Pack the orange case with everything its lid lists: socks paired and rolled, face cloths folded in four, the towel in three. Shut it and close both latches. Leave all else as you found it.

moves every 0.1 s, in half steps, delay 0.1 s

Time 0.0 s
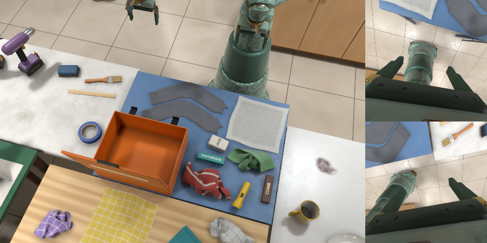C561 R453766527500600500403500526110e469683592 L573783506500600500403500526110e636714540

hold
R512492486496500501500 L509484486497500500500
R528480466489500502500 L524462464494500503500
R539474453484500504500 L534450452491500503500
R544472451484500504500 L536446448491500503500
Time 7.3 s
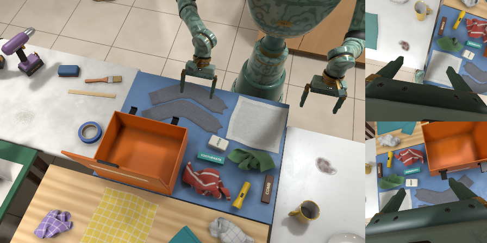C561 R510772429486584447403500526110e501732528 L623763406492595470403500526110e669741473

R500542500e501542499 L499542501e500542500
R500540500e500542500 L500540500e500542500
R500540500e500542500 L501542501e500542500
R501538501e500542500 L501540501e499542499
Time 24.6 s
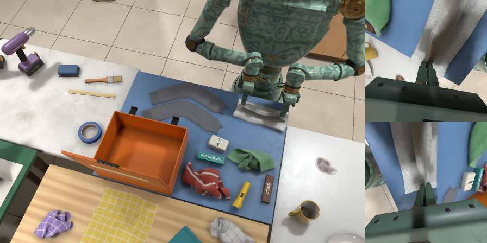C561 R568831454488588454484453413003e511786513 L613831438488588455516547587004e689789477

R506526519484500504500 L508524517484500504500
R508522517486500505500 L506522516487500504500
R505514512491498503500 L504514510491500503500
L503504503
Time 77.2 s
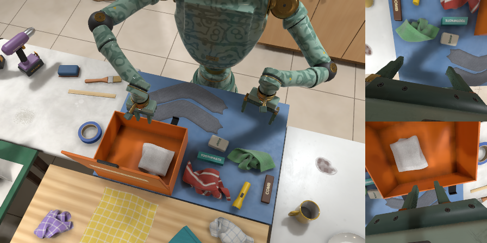C561 R454794415497600492404500528040e419719480 L571791417491598485413500550110e638762453

B468473500
B472477500
B478482500
B486489500
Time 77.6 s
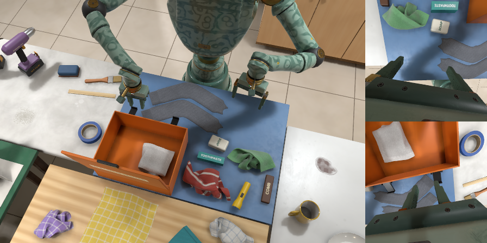C561 R446794433498600491404500528040e412719496 L563791434492598484413500550110e630762470

B494495500
hold
hold
hold
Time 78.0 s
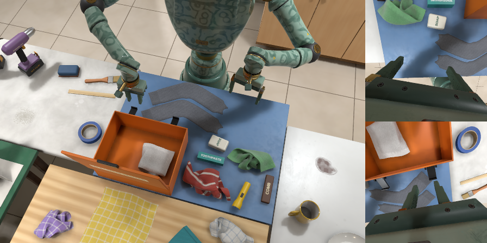C561 R444794437498600492404500528040e410719501 L561791438491598484413500550110e628762474

hold
R509504527503492500500 L487512515503500497487
R521512552507482499503 L474526525506500497473
R523514560507480499500 L468530527506500497500
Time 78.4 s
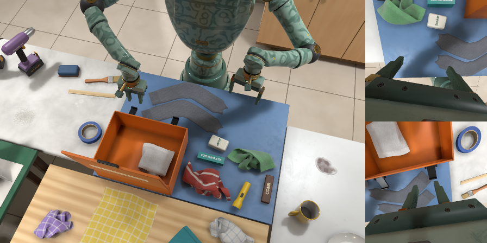C561 R445794439498600492403500525040e409719502 L560792439492599485413500550099e627762474

R523514560507482499500 L468528530507500496487
R525514559509480497500 L469528531507500496500
R523516557509480497500 L469530529507500496491
R525530553504480499500 L468536527507500496500e467528503
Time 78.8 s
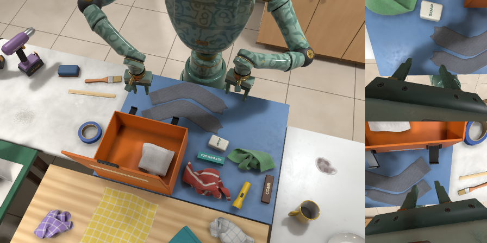C561 R451798452499600498401500510043e406721505 L553799446495599490413500549070e622766472

R527544546501480499500 L465540527506500497492
R527550543501482499500 L465544530506500497500
R527552543500482500500 L465544527507500496491
R528552545500480500500 L467542526507500496500
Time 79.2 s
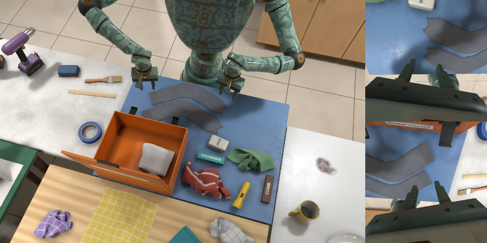C561 R456807463500600500400500495043e405726507 L545808452498600496413500549053e614772473

R525548542500482500500 L469540526506500497500e465530516
R516528526500490500500 L481524518
R505506509500496500500 L494506505
hold
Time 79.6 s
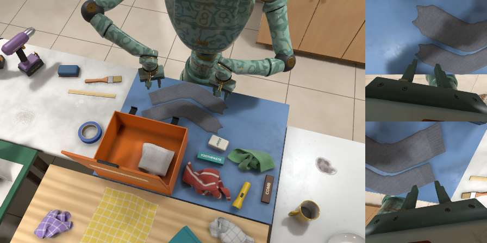C561 R461816471500600500401500483043e406732507 L539816456500600500413501549044e607777476

hold
R501524501 L500524506
R504550504 L498550510
R507556507 L498558513
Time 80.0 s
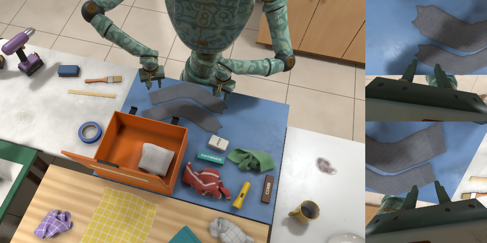C561 R462818471500600500402500482043e406733507 L539818457500600500413500550044e607778477

R507554504 L498556513
R507556504 L498556513
R505552506 L500554511
R504536504 L498538507
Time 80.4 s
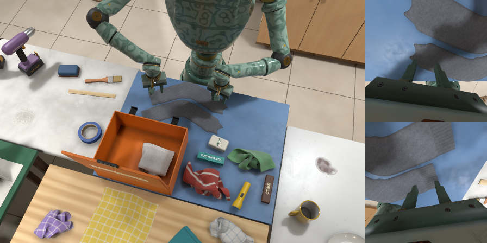C561 R463831472500600500402500483043e410742506 L538832460500600500413500550044e606784484

R501520501 L500520503
R500514500 L500514500
R500514500 L500514500
R500514500 L501514501
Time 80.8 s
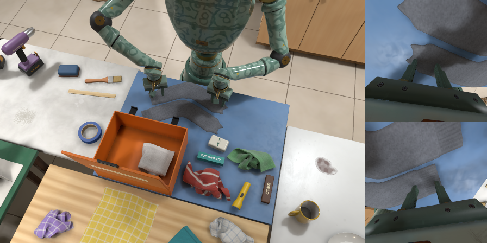C561 R463838472500600500402500482043e411745506 L538838460500600500413500550044e606785487

R500512500 L501512501
R501506501 L500506500
L499502501
R499500501
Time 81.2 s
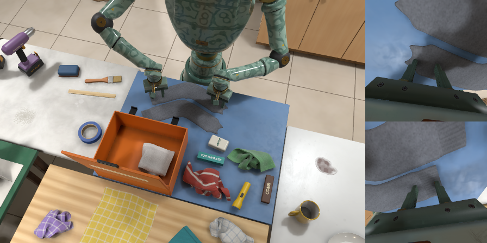C561 R464840472500600500402500483043e412747506 L538841460500600500413500550044e606786488

hold
hold
R500502500 L500502500
R501504501500500500493 L500504500500500500490
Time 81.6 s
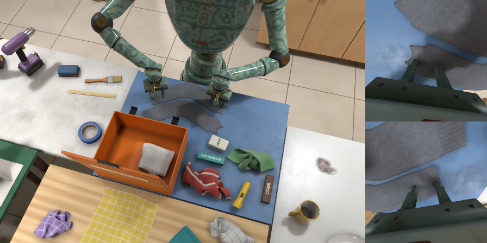C561 R463840472500600500402500482043e412747506 L538841460500600500413500550044e606786488

R504502502 L499502501500500500490
R506502500500500500494 L497502503500500500494
R507502502 L496502504
R507502502500500500494 L494502505500500500494
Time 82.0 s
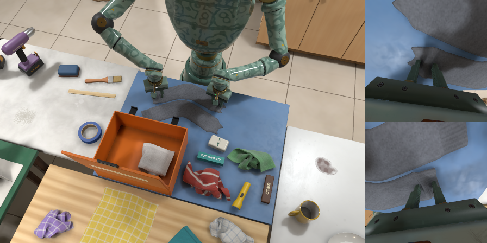C561 R464840472500600500402500483030e412747506 L538841461500600500413500549030e605786488

R508502503 L493502504
R508502503500500500494 L494502503501500499494
R508502503 L496502504
R507502502501500499493 L496502504500500500494
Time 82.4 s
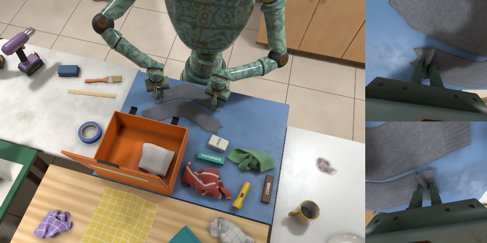C561 R466840473500600500402500483018e413748505 L536841461500600500413500550018e604786488

R507502502 L494502505
R507502502500500500497 L493502504500500500496
R510502502 L493502504
R508502503 L496502504
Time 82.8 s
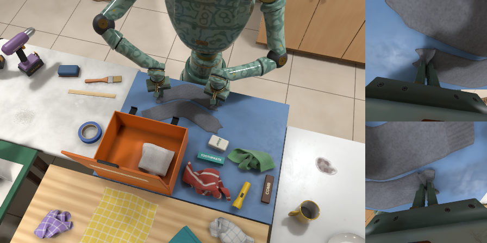C561 R467840473500600500402500483008e414748505 L535841462500600500413500550006e603787488

L497502503
hold
hold
R503502500500500500495 L500502503500500500495
hold
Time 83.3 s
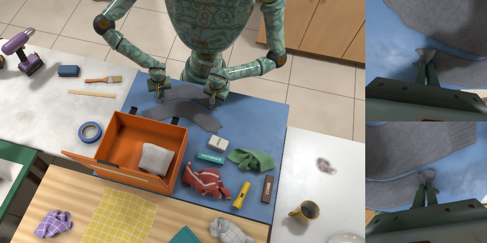C561 R468840473500600500402500483008e414748504 L534841463500600500413500550006e602787488

hold
hold
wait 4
R500484500 L500484500
R500468500e492474497 L501466499e500498497
